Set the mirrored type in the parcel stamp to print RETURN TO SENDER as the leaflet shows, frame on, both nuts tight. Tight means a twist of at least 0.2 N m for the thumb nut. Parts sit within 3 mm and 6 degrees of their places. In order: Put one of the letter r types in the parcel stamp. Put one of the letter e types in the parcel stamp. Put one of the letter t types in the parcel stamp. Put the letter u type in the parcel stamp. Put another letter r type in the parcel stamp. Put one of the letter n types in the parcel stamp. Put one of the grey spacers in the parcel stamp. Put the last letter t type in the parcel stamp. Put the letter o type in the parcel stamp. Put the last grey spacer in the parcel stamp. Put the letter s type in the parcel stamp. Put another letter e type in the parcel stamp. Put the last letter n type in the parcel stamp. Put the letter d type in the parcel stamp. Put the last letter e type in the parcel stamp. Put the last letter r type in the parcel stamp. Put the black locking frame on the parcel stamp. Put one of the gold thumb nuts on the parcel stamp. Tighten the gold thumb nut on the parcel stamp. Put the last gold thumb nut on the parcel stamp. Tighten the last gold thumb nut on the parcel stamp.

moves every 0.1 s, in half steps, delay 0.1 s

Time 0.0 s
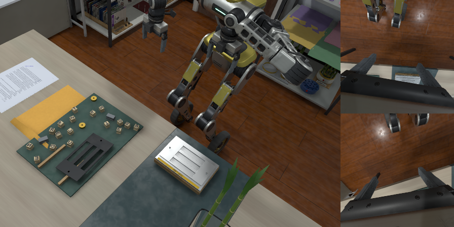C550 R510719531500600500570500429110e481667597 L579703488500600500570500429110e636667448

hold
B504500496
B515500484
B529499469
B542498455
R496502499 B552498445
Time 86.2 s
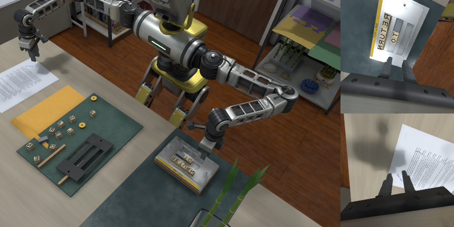C550 R373753522500600500487500401027e416694580 L569742403500600500550500587028e632690437

B500500571
B500500575
L502500500 B500500577
B500500578
B500500577
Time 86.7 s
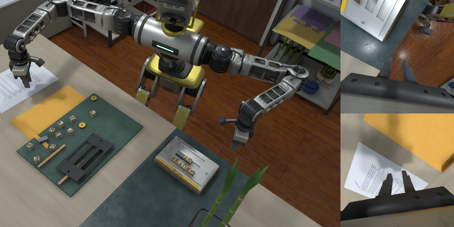C550 R378753479500600500514500401027e404694546 L599742417500600500524500597028e651690467

B500500574
B500500570
L498500500 B500500564
B500500557
B500500548
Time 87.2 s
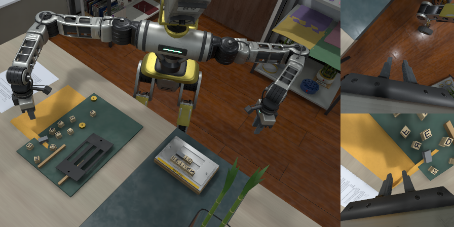C550 R395753438500600500541500409027e401694510 L624742439500600500496500600028e661690502

B500500539
R500500502 B500500528
R498500502 B500500517
R498500502 L498500498
R498500502
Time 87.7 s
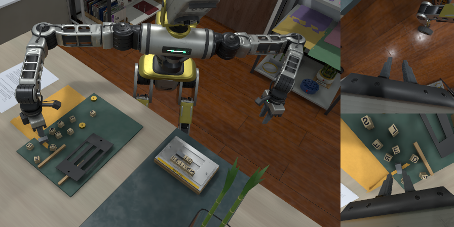C550 R407753421500600500553500415027e403694493 L634742452500600500483500599028e662690519

hold
hold
R500502500
R500512498
R502524498
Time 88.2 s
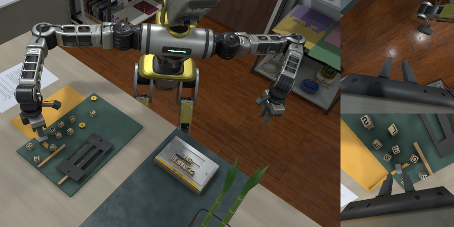C550 R406753421500600500553500415027e403694493 L634742452500600500483500599028e662690518

R503538496
R503548494
R503544496
R500530500
R500514500
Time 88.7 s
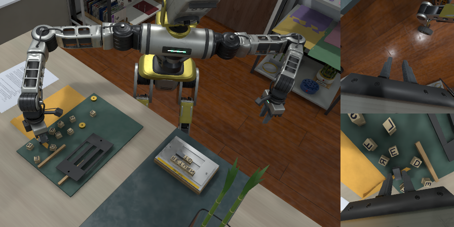C550 R407763420500600501553500415027e404695491 L634742452500600500483500599028e662690518

hold
hold
R500500500
R500500500498500500487
hold
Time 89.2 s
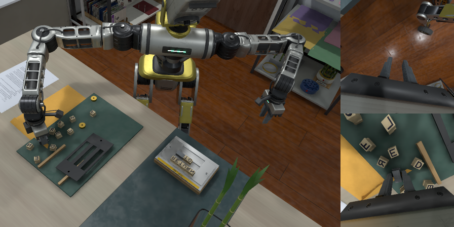C550 R407765420500600500553500415024e404695491 L634742452500600500483500599028e662690518

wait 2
R500498500
R500488500
R500472500
R502448498500502500500
R512432498502504500500
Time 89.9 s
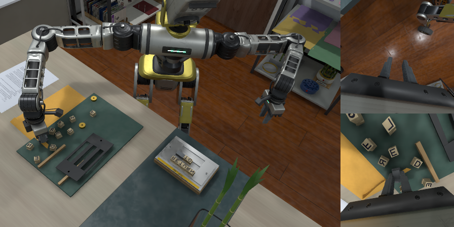C550 R407762420500600499553499415017e404695492 L634742452500600500483500599028e662690518

R550442493502510500500
R585462488502518498500
R608482483502524498500
R615496485504526499500
R620502483504526499500e517496442
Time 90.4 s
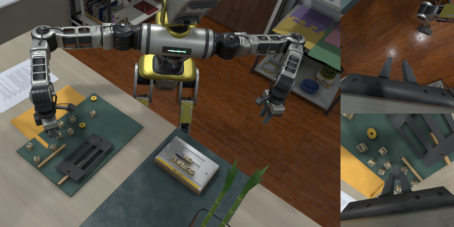C550 R423750418501600501541500409017e405694487 L634742452500600500483500599028e662690518

R620500483503528496500e521494436
R618500483503528496500e526498433
R618500483502526498500e533502428
R620498481502526498500e542500423
R620500483504528499500e550500420
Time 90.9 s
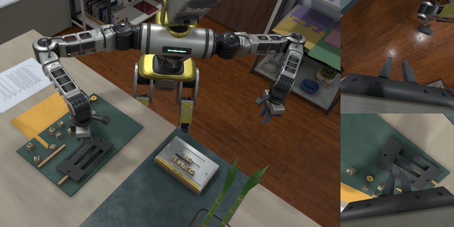C550 R456750413502600504517503402017e412693469 L634742452500600500483500599028e662690518

R618502483504528499500e556500423
R618500483502526498500e563500426
R618500483502526498500e571500430
R618500483502528498500e578500435
R618500483504528501500e586502438
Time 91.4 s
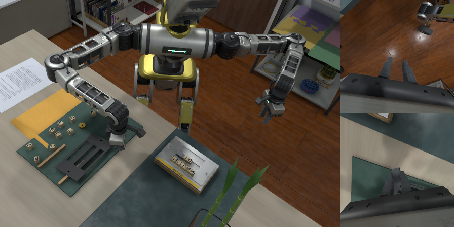C550 R488750409504600506492506401017e428693449 L634742452500600500483500599028e662690518

R618500483504526501500e591500445
R618500483502526498500
R618498483502526498500
R620500483504526501500
R620500483502526500500
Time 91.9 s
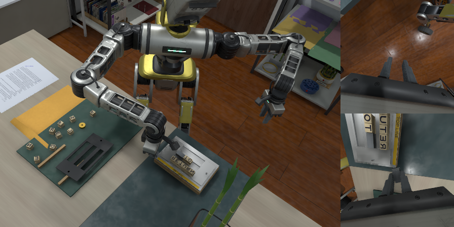C550 R521750404506599509467510406017e454693434 L634742452500600500483500599028e662690518

R618500483502526500500
R616498481502526500500
R606500483502524500500
R589504487502520498500
R556512490500512498500
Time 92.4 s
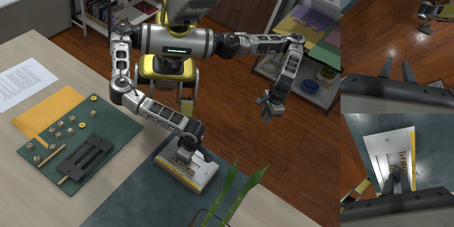C550 R553750400507599511445513417017e487694431 L634742452500600500483500599028e662690518

R523518493500506500500
R505514497
hold
hold
hold
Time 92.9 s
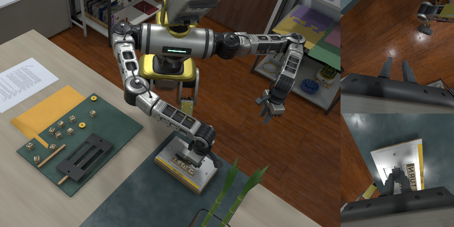C550 R560753399508599511440514421017e497696433 L634742452500600500483500599028e662690518

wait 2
R498508500
R498516500
R498520500
R498516500
R496512499
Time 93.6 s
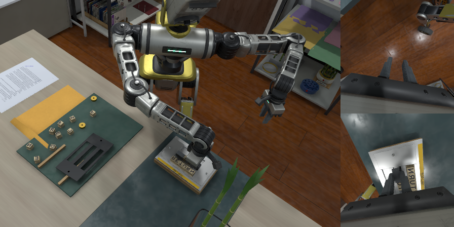C550 R560756398508599511440514421017e496697433 L634742452500600500483500599028e662690518

R494508497498500500500
R496508497493500503500
R500508500487500508500
R500510500484500512500
R498510502486500512500
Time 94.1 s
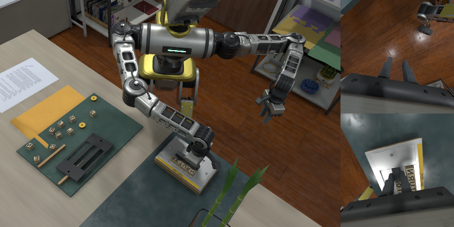C550 R560758398506600506440508420017e496697433 L634742452500600500483500599028e662690518

R498502500491500507500
hold
hold
R500500500500500500514
R500500500500500500510
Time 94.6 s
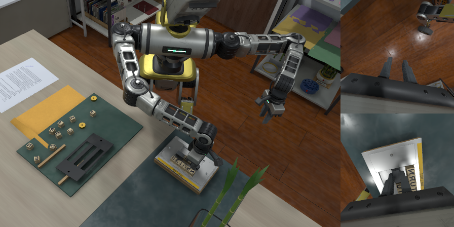C550 R559759399501600500440500420017e496697433 L634742452500600500483500599028e662690518

hold
hold
R500498500
R500488500
R498474502
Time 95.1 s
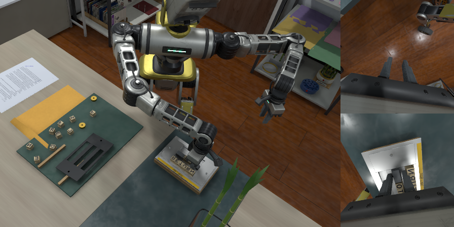C550 R559758398501600500440500420027e496697433 L634742452500600500483500599028e662690518

R489454506
R472444512500502502500
R440460524500504500500
R410486535502506500500
R393500539502506500500
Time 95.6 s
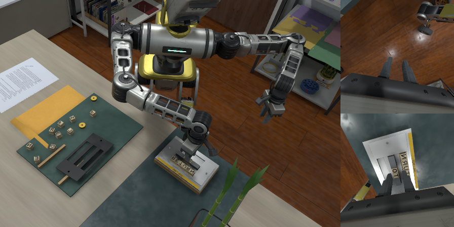C550 R550748402500600499438500421027e486690431 L634742452500600500483500599028e662690518

R391504543502506500500
R390508545502506500500
R391508543502506500500
R389508542502506502500
R389506542502506502500e396494545
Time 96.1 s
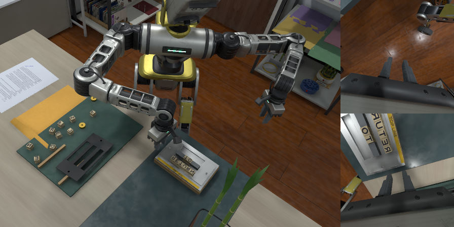C550 R520749414501600499434500425027e454690434 L634742452500600500483500599028e662690518

R391506543500506500500
R390506545502506500500
R390508545502506500500
R391508543502506500500
R391506543502506502500
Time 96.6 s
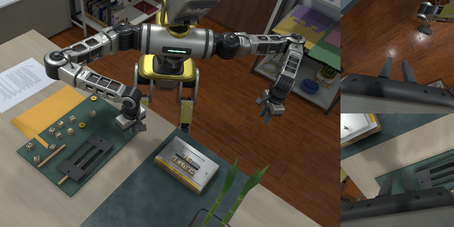C550 R490750426501600499430500429027e426690451 L634742452500600500483500599028e662690518

R391506543502506502500
R391506543500506500500
R391506543500506500500
R393506543502506502500
R393506541502506502500
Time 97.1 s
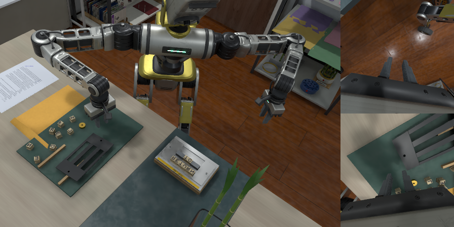C550 R461752437501600499426500433027e406693481 L634742452500600500483500599028e662690518

R393504541500506500500
R395506541500504500500
R408514537502504502500e503508591
R427522528502504502500e507508564
R460528514e503504535
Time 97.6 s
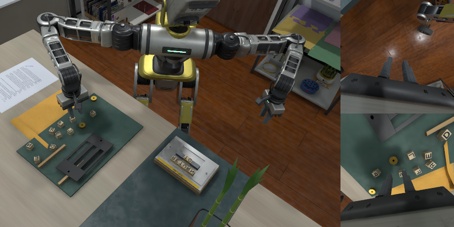C550 R433755448500600500423500436027e403694512 L634742452500600500483500599028e662690518

R487526504
R500516500
R500506500
hold
hold
R500512500
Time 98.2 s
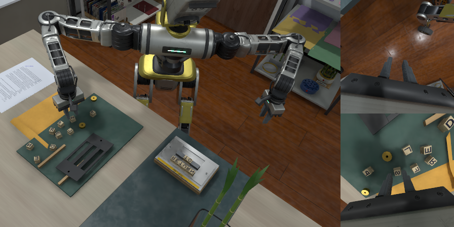C550 R430759449500600500423500437027e403695515 L634742452500600500483500599028e662690518

R500524500
R500528498500498500500
R500526498
R498516500
hold
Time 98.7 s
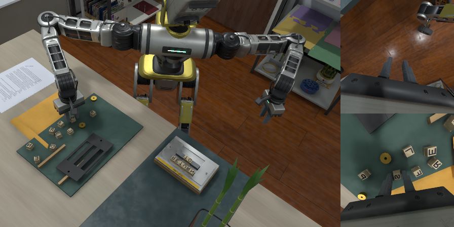C550 R430765449500600500423500436027e403694514 L634742452500600500483500599028e662690518

R500500500
hold
R502500500500500500486
hold
R500500500
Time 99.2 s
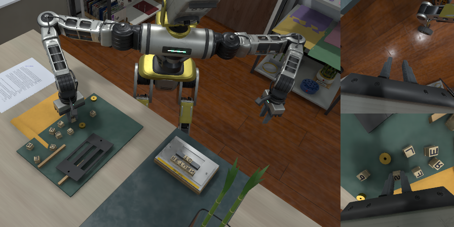C550 R430765449500600500423500436017e403694514 L634742452500600500483500599028e662690518

hold
R500498500
R500488500
R500474500
R502450498
R511434496
R542442490500498498500
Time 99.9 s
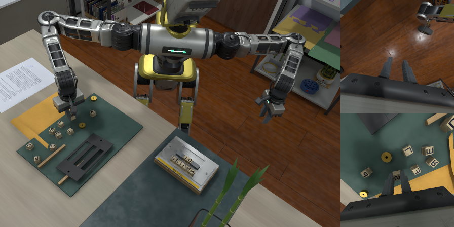C550 R430759449500600500423500436017e403694515 L634742452500600500483500599028e662690518

R576462481502496498500
R599480472504494499500
R610494470505494497500
R612500470503494496500
R613500472503494496500e525488382 Le498500500
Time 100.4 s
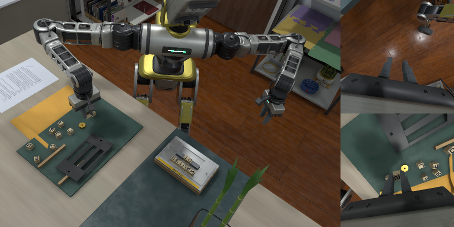C550 R451750443501600502426502433017e403693497 L634742452500600500483500599028e662690518

R613500472503494496500e538484380
R612498470503494496500e552484382
R612500470503492496500
R612500470501494496500
R614500470501494496500
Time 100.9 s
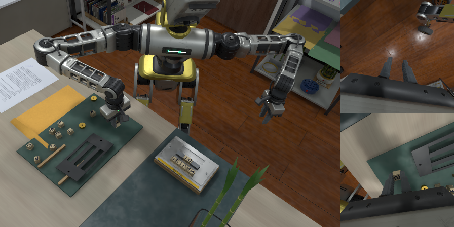C550 R482750435503600505430506429017e415690464 L634742452500600500483500599028e662690518

R612500470503494496500
R612500470503494496500
R612498470503494496500
R611500472501494496500
R614500470501492496500
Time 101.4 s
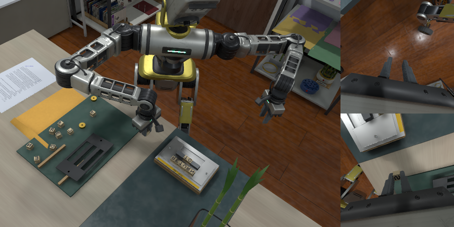C550 R512750427505600508434510425017e440690441 L634742452500600500483500599028e662690518

R614500468501492496500e603500462
R610500470503494496500e601502472
R597502474503496496500e596504482
R582504478501496496500
R551510483
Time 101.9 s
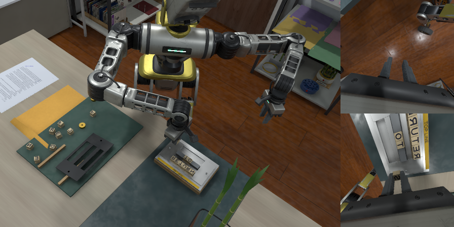C550 R542750420507599511439513422017e468691431 L634742452500600500483500599028e662690518

R522518491498498498500
R503514496
hold
hold
hold
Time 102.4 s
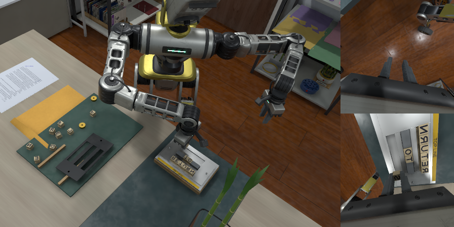C550 R549753418509599511440514421017e475693431 L634742452500600500483500599028e662690518

R498510500
R498520500
R498522500
R500516500
R498510498
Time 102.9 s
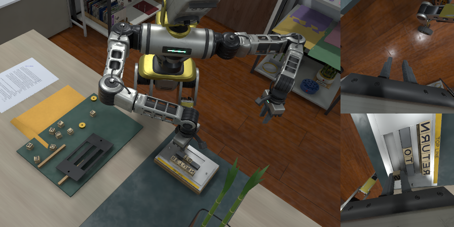C550 R549756418509599511440514421017e475695431 L634742452500600500483500599028e662690518

R497508495
R496506497495500505500
R498508500488500510500
R498510502484500512500
R498510502486500510500
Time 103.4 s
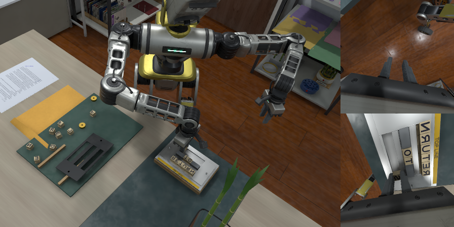C550 R549757418504600505440507420017e476694431 L634742452500600500483500599028e662690518

R496510501491500507500
hold
hold
hold
R498500498500502502515
R498500498500502502510
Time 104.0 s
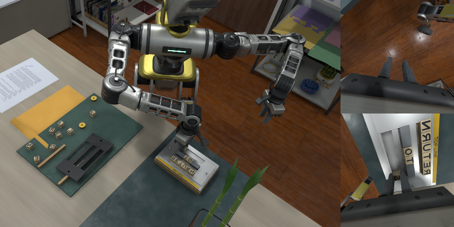C550 R549759418501600500440500420017e478693431 L634742452500600500483500599028e662690518

R500498500500500500500
hold
R500492500
R500482500
R494464501
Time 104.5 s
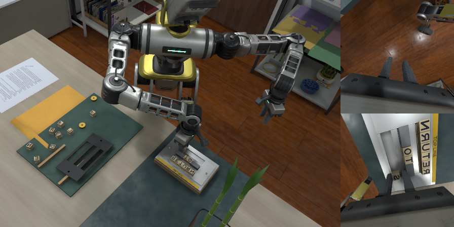C550 R548758418500600499440500420027e478693431 L634742452500600500483500599028e662690518

R481446503
R451452505502502500500
R414476506502504500500
R390496506500506500500
R384504507500506500500
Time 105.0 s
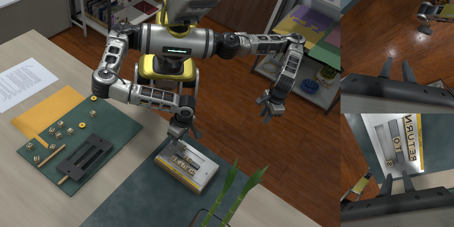C550 R538748419500600500438500421027e467687432 L634742452500600500483500599028e662690518

R383506509502506502500
R381506509502506502500
R382506507500506500500
R382506507500506500500e406500563
R381508509502506502500e413498570
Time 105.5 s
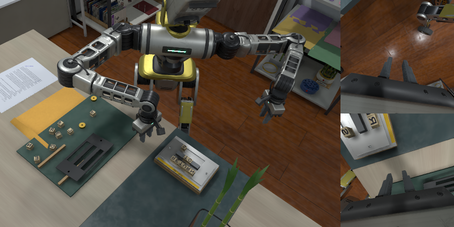C550 R506749421501600499434500425027e437688443 L634742452500600500483500599028e662690518

R383506509502506502500
R384506507500506500500
R382506507500506500500
R383506509
R384506507500506502500
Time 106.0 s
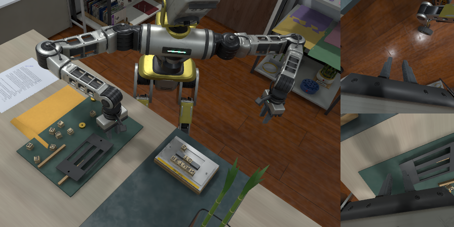C550 R473751423501600500430500429027e414690465 L634742452500600500483500599028e662690518

R382506507500506502500
R382504507502506500500
R384504507502506500500
R384506507500506502500
R392512508500506502500
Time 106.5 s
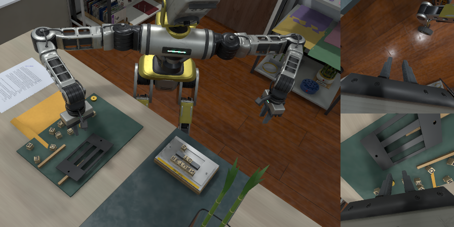C550 R441752425501600500426501432027e405693487 L634742452500600500483500599028e662690518

R408518507
R439524503500502502500
R474528500
R494522499
hold
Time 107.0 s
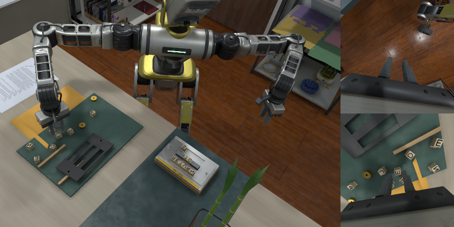C550 R421758426500600500424500435027e403694496 L634742452500600500483500599028e662690518

R502502500
hold
hold
R500512500
R502524500
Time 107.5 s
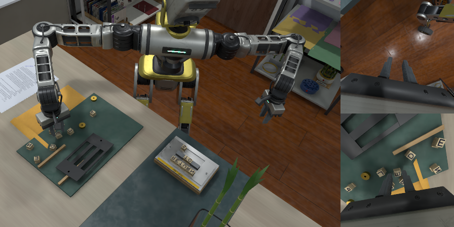C550 R421759426500600500424500435027e403694496 L634742452500600500483500599028e662690518

R502530500500502498500
R500528500
R500516500
hold
R500500500
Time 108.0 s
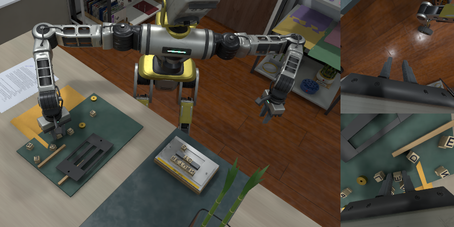C550 R421765426501600500424501435027e403695495 L634742452500600500483500599028e662690518

hold
R500500500500500500486
hold
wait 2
R500498500
R500486500
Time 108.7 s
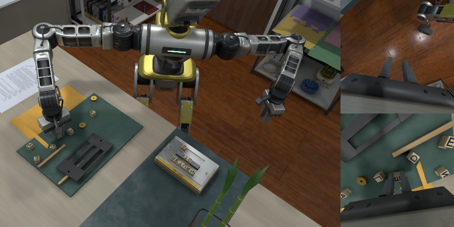C550 R421765426500600500424500435017e403695495 L634742452500600500483500599028e662690518

R500470500
R504446499
R516430498
R553442496502496500500
R590466491502494498500e506488456
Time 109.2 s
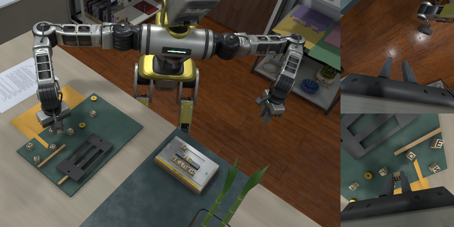C550 R423754426501600500424500436017e403694496 L634742452500600500483500599028e662690518

R613486488504494499500e513484439 Le498492500
R621496489503496496500e520486430
R623500488503494496500e526488421
R623500488503494496500
R623500488503494496500
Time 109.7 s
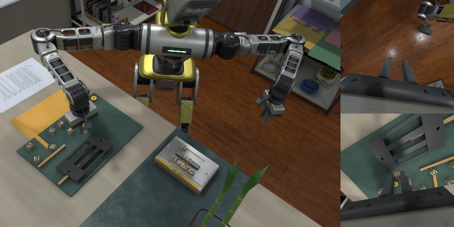C550 R452750424502600503427503431017e407691479 L634742452500600500483500599028e662690518

R623500490503494496500
R623500490503494496500
R621500489503494496500e571488413
R621500487503494496500e574490420
R621498487503494496500
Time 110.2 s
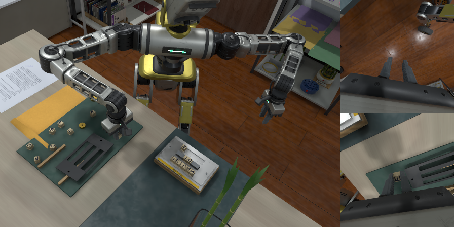C550 R486750421504600506431507428017e422688455 L634742452500600500483500599028e662690518

R623500490503494496500
R623500490503494496500
R623500488
R623500488501496496500
R623500488501494496500
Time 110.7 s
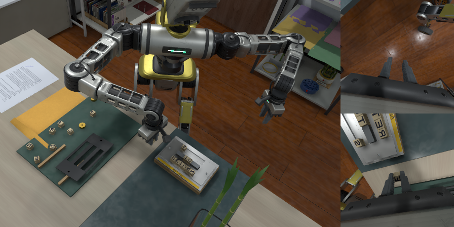C550 R519750417506599509435510425017e448689436 L634742452500600500483500599028e662690518

R619500489501494496500
R609500490501494496500
R593502489501494496500
R560512493
R527520496
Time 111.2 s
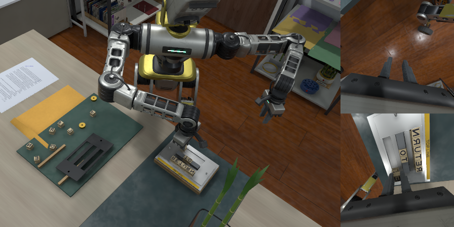C550 R550750415508599511440513421017e477691431 L634742452500600500483500599028e662690518

hold
R498504498
hold
hold
hold
hold
